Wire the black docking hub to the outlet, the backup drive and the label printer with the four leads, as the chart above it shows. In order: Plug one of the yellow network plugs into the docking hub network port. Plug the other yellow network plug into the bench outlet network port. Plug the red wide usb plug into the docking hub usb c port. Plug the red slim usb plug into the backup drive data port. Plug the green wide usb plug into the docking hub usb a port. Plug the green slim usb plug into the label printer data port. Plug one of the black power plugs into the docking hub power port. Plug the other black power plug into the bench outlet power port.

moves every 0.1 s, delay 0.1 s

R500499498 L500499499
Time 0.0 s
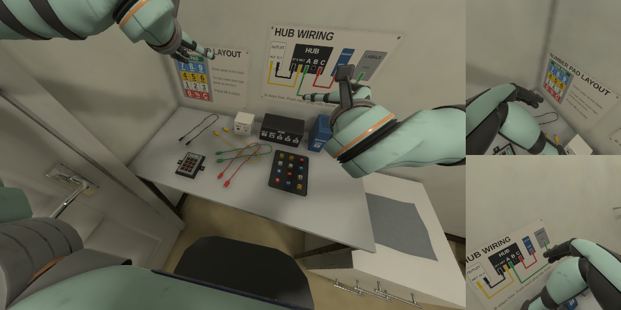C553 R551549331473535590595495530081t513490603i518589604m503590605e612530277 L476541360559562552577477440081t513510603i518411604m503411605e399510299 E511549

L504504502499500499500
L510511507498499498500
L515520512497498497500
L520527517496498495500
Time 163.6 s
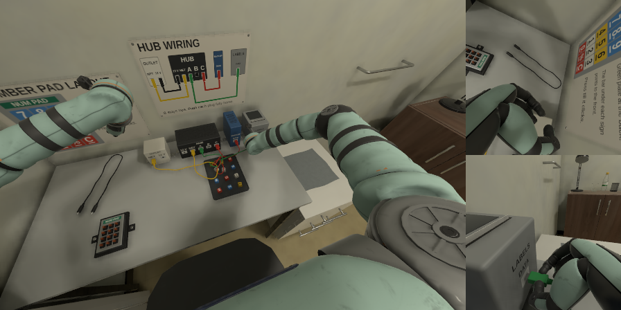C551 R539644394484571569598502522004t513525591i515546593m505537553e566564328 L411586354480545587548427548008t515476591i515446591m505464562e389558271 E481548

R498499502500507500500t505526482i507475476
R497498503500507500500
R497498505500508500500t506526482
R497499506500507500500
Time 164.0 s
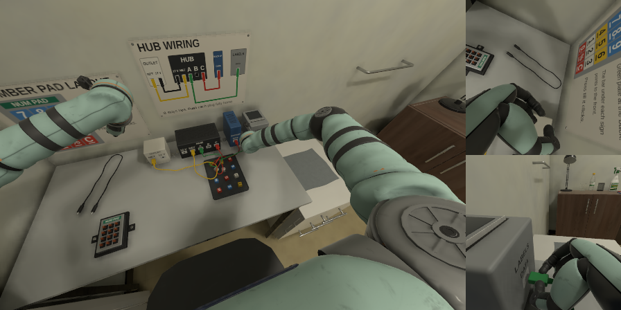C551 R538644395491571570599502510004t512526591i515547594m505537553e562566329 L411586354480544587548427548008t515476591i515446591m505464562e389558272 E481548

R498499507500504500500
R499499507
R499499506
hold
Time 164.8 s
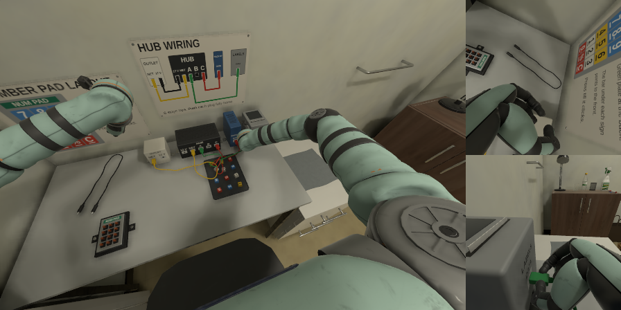C551 R538644396493571570600502507003t511527591i515548594m505537553e561567329 L411586354480545587548427548008t515476591i515446591m505464562e389558272 E481548

hold
R501499501
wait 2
R500499499500500500500
hold
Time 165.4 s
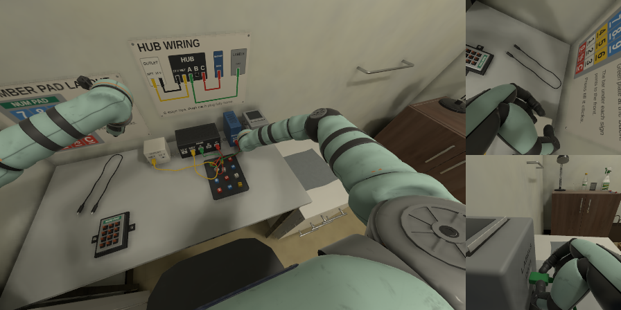C551 R538644395493571570600502507003t512527591i515548594m505537553e561566329 L411586354480545587548427548008t515476591i515446591m505464562e389558271 E481548

hold
hold
R500498499500500500500
hold
hold
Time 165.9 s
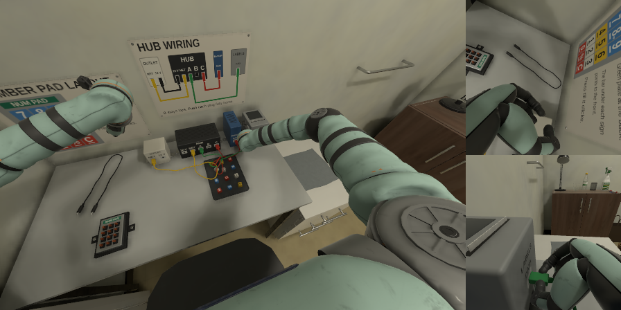C551 R538644395493571570600502508003t512527591i515548594m505537553e561566328 L411586354480545587548427548008t515476591i515446591m505464562e389558271 E481548

hold
Rt505519489i505479484
Rt501506497i501493496
Rt500499500i500501500
Rt500498500
Rt500497500i500502500
Rt500497500i500502500
Rt500495500i499508499m500500502
Rt502497500i499508498m500500505
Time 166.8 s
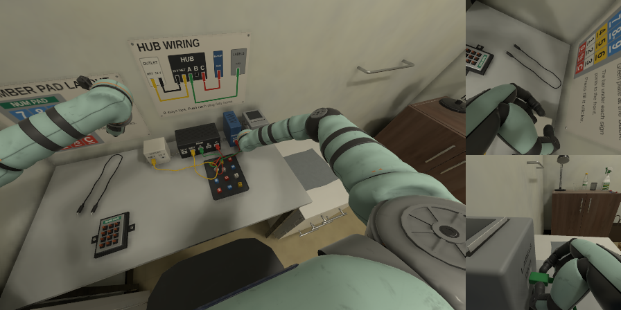C551 R538644395493571570600502508009t511523591i515551594m505537553e561566328 L411586354480545587548427548008t515476591i515446591m505464562e389558271 E481548

Rt502500500i499505498m500499506
Rt502502500i500501499m500499506
Ri500499499m500500504
Rm500500503
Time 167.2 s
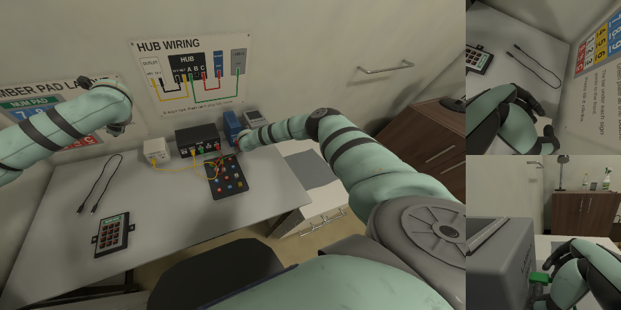C551 R538644395493571570600502507012t513522591i514557592m505536560e561566328 L411586354480545587548427548008t515476591i515446591m505464562e389558271 E481548

R500496498t501501500
R500488493500501500500m500500502
R500479488m500500501
R497470483501501500500
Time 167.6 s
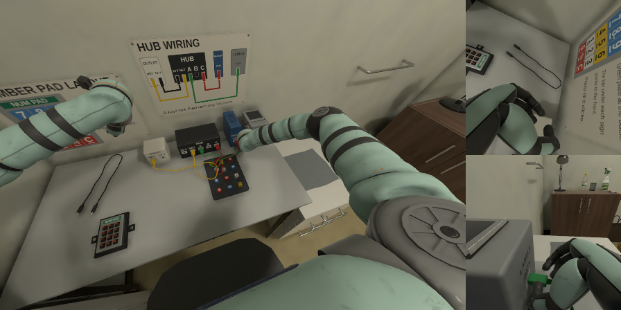C551 R538641393494571570600502507011t514523591i514556592m505536562e564562329 L411586354480545587548427548008t515476591i515446591m505464562e389558271 E481548

R493463479501502501500
R487458477501504502500
R482456476501506503500
R479456475501507503500
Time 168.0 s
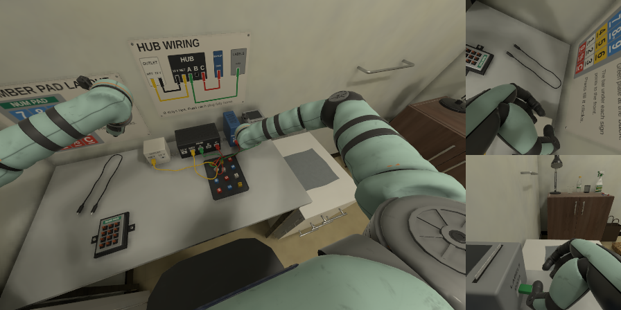C551 R534625384495570571600505503011t514523591i514556592m505536562e567551330 L411586354480545587548427548008t515476591i515446591m505464562e389558271 E481548

R477458474501507503500
R476460471502507503500
R475464469502508503500e475467500
R473470467502508504500
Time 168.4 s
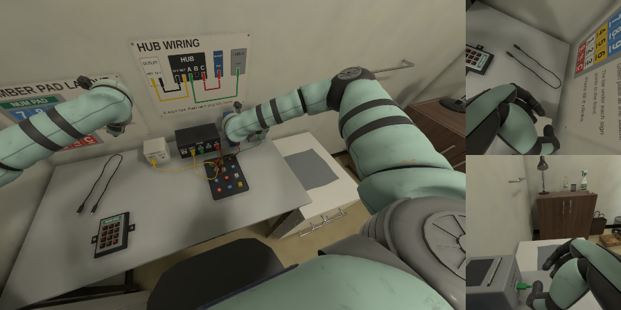C551 R524607372498568574599510493011t514523591i514556592m505536562e560538330 L411586354480545587548427549008t515476591i515446591m505464562e389558271 E481548

R473476468502508504500
R477485471502507503500
R482491478502506502500
R490495488
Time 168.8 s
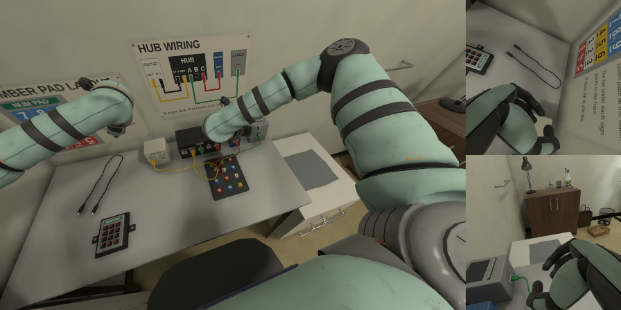C551 R514599360502565576597516483011t514523591i514556592m505536562e548529329 L411587354480545587548427548008t515476591i515446591m505464562e389558271 E481548

hold
hold
hold
hold
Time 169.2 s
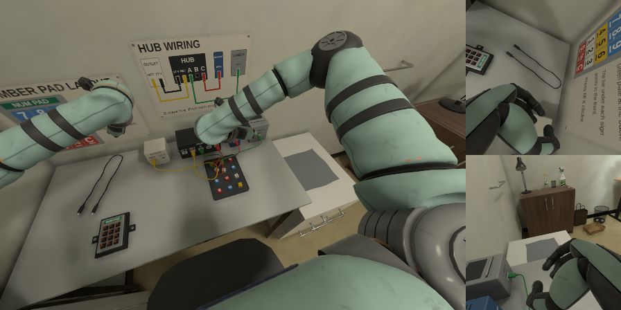C551 R512599358504565576597516481011t514523591i514556592m505536562e546528329 L411587354480545587548427548008t515476591i515446591m505464562e389558271 E481548

hold
R501499498
hold
hold
hold
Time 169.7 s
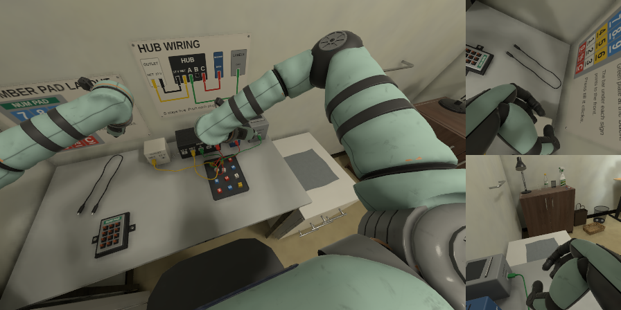C551 R512599358504565576597516481011t514523591i514556592m505536562e547528329 L411587354480545587548427548008t515476591i515446591m505464562e389558271 E481548

B500501496
B500504487
B500507475
B500511462
R500498499 B501514451
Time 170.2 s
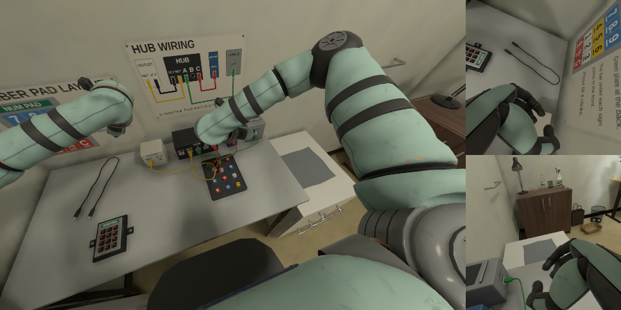C551 R512599358504565576597517481011t514523591i514556592m505536562e547528327 L411587354480545587548427548008t515476591i515446591m505464562e389558273 E481548

B501516442
B501519435
B501520429
B501521426
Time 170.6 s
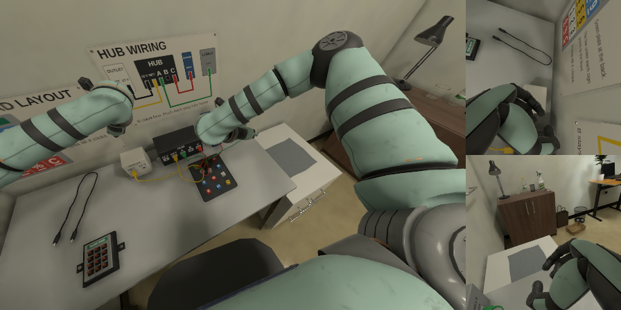C551 R512599358504565576597517481011t514523591i514556592m505536562e549528327 L411587354480545587548427549008t515476591i515446591m505464562e389558274 E481548

B501521426
B501520429
B501519433
B500518439
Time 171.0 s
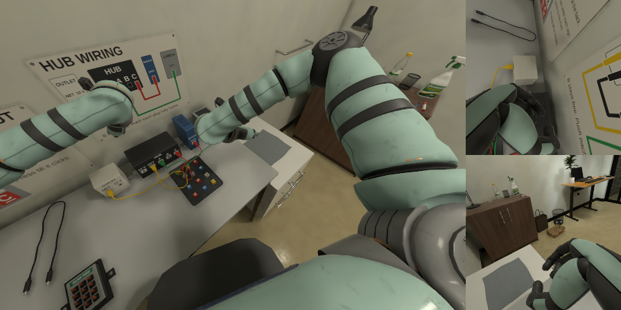C551 R512599358504565576597516481011t514523591i514556592m505536562e548528327 L411587354480545587548427549008t515476591i515446591m505464562e390558274 E481548

B500515447
B501512457
B500509469
B500505482
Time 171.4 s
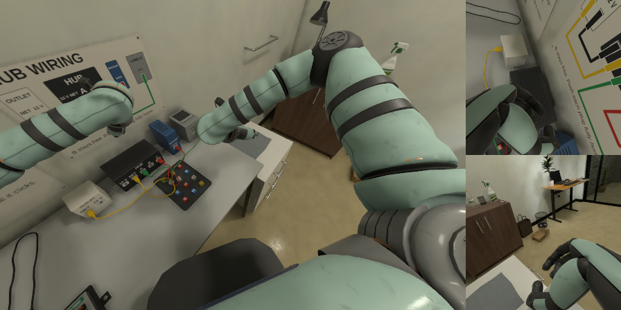C551 R513599358504565576597516481011t514523591i514556592m505536562e548528328 L411587354480545587548427548008t515476591i515446591m505464562e390558272 E481548

hold
hold
hold
hold
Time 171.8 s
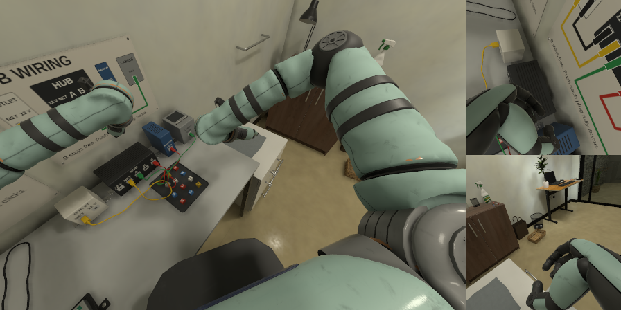C551 R512599358504565576597516481011t514523591i514556592m505536562e547528329 L411587354480545587548427548008t515476591i515446591m505464562e389558271 E481548

hold
E504500
E522497
E553492
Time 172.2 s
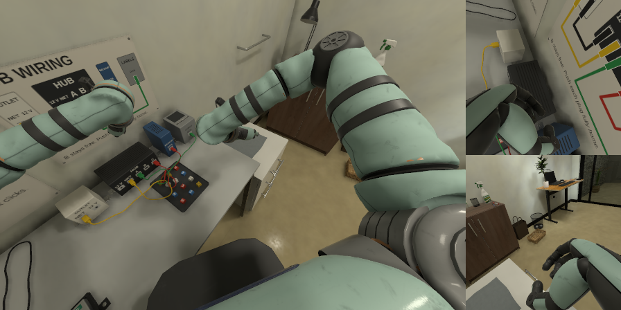C551 R516599357506565576596516479011t514523591i514556592m505536562e549528327 L414587356482545588550427547008t515476591i515446591m505464562e390558274 E483547

E586486
E613482
E627480
E626480
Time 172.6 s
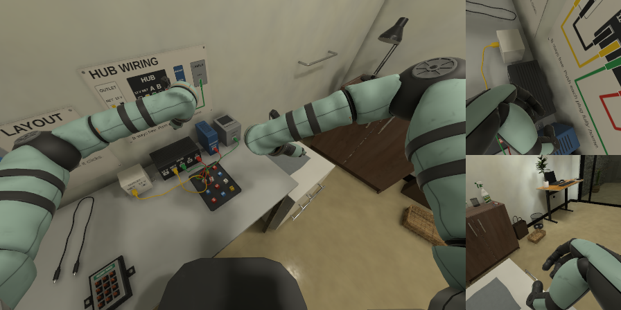C547 R567600338537565566578516440011t514523591i514556592m505536562e585529296 L475588380521545587565427522008t515476591i515446591m505464562e418559315 E508543

E610483
E580488
hold
hold
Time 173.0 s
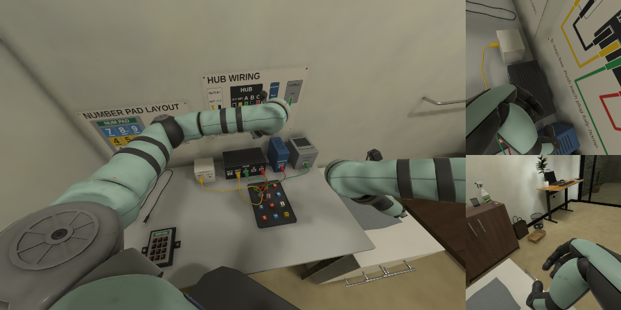C543 R604601302560565547549516414011t514523591i514556592m505536562e604531257 L534589377553545572568427495008t515476591i515446591m505464562e457560339 E531540

hold
hold
hold
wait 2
L498504494503503501500t499503500i499497500
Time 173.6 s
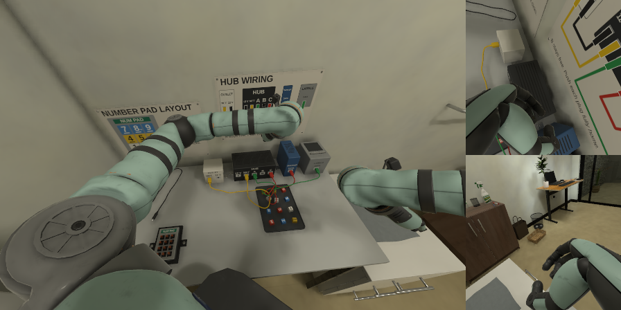C543 R605601300561565545547516413011t514523591i514556592m505536562e604531255 L538589376555545571568427493008t515476591i515446591m505464562e460561340 E532540

L495511488506505503500
L493516484508507504500t500503500
L491519482510510504500
L489521481511512504500
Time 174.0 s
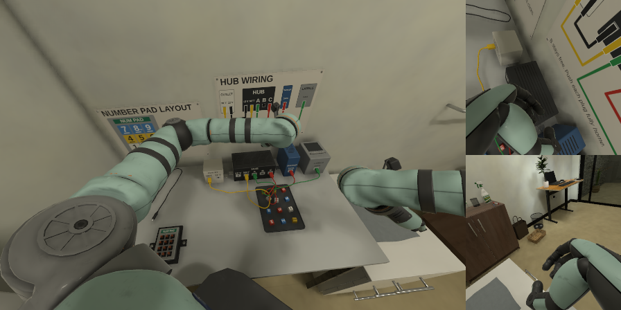C543 R605601300561565545547516413011t514523591i514556592m505536562e604531255 L536595371559540570570432480012t514478591i514443592m505464562e455565340 E532540

L488522480512513503500
L486521480512513502500
L486519481512513502500
L485518482512514500500
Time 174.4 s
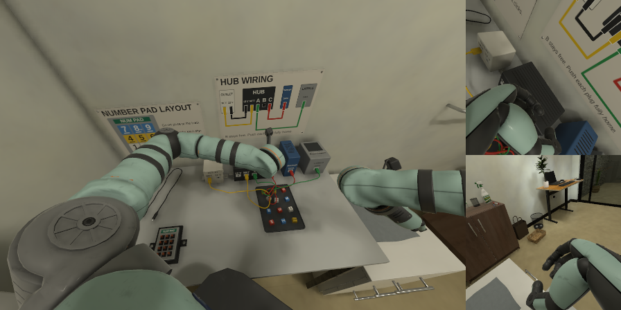C543 R605601300561565545547516413011t514523591i514556592m505536562e604531255 L530605363571531563566441454013t514479591i514443592m505464562e445572338 E532540

L484518483511514499500
L483516485511514499500
L482515486511515498500
L482514486510516497500
